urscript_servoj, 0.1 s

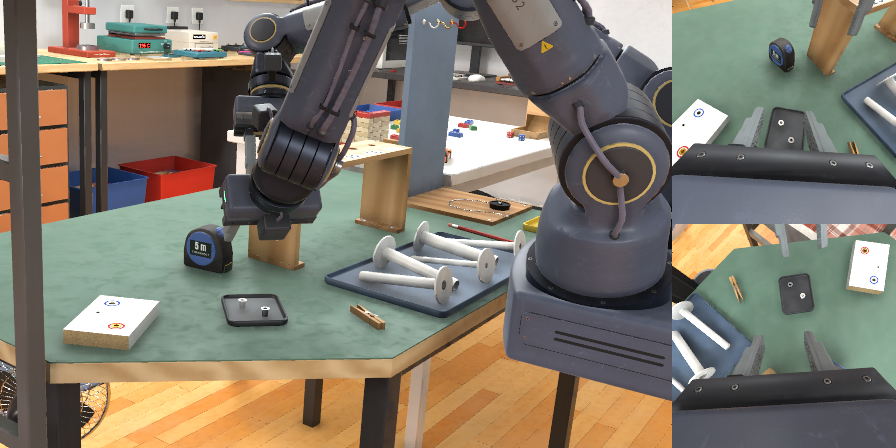R joints -21 68 -7 49 19 82 66, 548 72 158, -34 42 -84, 78 63 0, 50. L joints 23 30 -3 121 90 32 25, 479 221 124, 58 -52 -62, -67 -75 0, 51. Torso joints 441. Camera -96 1088 422, 45 -85 -26, -87 -48 7
servoj([-0.3705, 1.1823, -0.1276, 0.8525, 0.3291, 1.4279, 1.1565]) # right
rq_move(138) # right
servoj([0.4034, 0.5199, -0.0529, 2.1197, 1.5635, 0.5549, 0.4292]) # left
rq_move(138) # left
set_torso([0.441])

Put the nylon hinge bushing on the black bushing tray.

halt
